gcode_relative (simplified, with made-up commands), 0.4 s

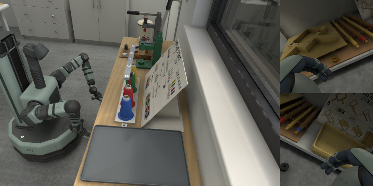R 404 -95 179, 6 29 -96, 97 -24 -2, 40, tips 12 13 105, 20 66 105, 5 66 105, -9 34 56. L 424 251 171, 8 -41 -91, -98 -19 0, 41, tips 13 -13 104, 20 -66 105, 5 -66 105, -8 -34 56. Base. Camera 742 -1044 1430, -1 78 -62, 100 6 7

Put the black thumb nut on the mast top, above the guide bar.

T1 G91 G1 X12.5 Y0.5 Z71.0 A15.0 B-0.3 C12.3 S41.2
T1 M100 (thumb) -0.2 -1.2 0.0
T2 G91 G1 X17.0 Y-74.2 Z-22.6 A2.1 B0.7 C3.5 S41.8
